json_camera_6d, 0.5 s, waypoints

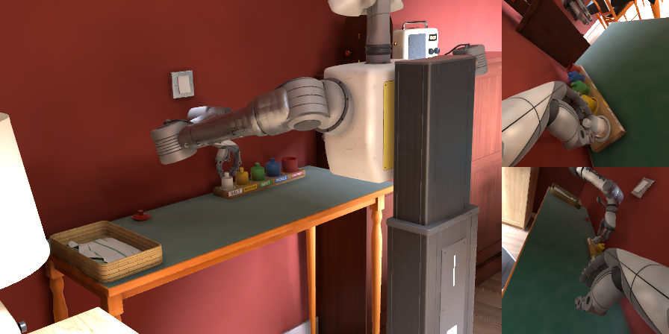R 312 -77 2102, 5 97 24, -98 9 -19, 28, tips 15 28 134, 25 73 135, 7 73 135, -11 43 71. L -82 19 2054, -7 93 36, -74 20 -64, 29, tips 15 -28 134, 25 -73 135, 7 -73 135, -11 -44 71. Base. Camera 596, -4 -97 -24
{"right": {"position": [0.312, -0.077, 2.102], "rotation": [0.208, 0.227, -0.951, -0.977, 0.093, -0.192], "gripper": 0.028, "thumb": [0.015, 0.028, 0.134], "index": [0.025, 0.073, 0.135], "middle": [0.007, 0.073, 0.135], "ring": [-0.011, 0.043, 0.071]}, "left": {"position": [-0.082, 0.019, 2.054], "rotation": [0.667, 0.316, -0.674, -0.741, 0.196, -0.642], "gripper": 0.029, "thumb": [0.015, -0.028, 0.134], "index": [0.025, -0.073, 0.135], "middle": [0.007, -0.073, 0.135], "ring": [-0.011, -0.044, 0.071]}, "base": [0.000, 0.000, 0.000]}

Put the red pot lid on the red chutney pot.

{"right": {"position": [0.312, -0.077, 2.102], "rotation": [0.208, 0.228, -0.951, -0.977, 0.094, -0.191], "gripper": 0.029, "thumb": [0.015, 0.029, 0.134], "index": [0.026, 0.074, 0.135], "middle": [0.007, 0.073, 0.135], "ring": [-0.011, 0.043, 0.071]}, "left": {"position": [-0.104, -0.002, 2.018], "rotation": [0.670, 0.312, -0.674, -0.740, 0.202, -0.642], "gripper": 0.031, "thumb": [0.015, -0.027, 0.134], "index": [0.025, -0.074, 0.135], "middle": [0.007, -0.074, 0.135], "ring": [-0.011, -0.044, 0.071]}, "base": [0.000, 0.000, -0.001]}
